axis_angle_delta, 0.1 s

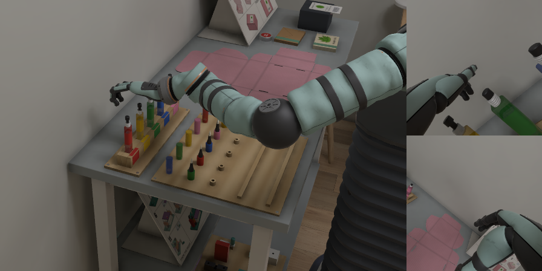R 417 -157 424, 0 0 -100, 100 0 0, 81, tips 13 -10 103, 18 89 104, 3 90 105. L 656 331 90, 45 15 -88, -84 -27 -47, 0, tips 54 -81 67, 20 -68 88, 4 -71 93. Base. Camera -19 1213 765, 39 -73 -56, -87 -50 5

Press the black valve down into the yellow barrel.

right position: 0.2 0.1 -0.1; rotation: 0.17 0.98 -0.03 0.2
left position: 0.0 0.9 -1.7; rotation: -0.12 0.98 0.13 0.2; thumb: 0.1 0.0 -0.1; index: 0.0 0.0 0.0; middle: 0.0 0.0 0.0
base: 0.0 0.0 0.0
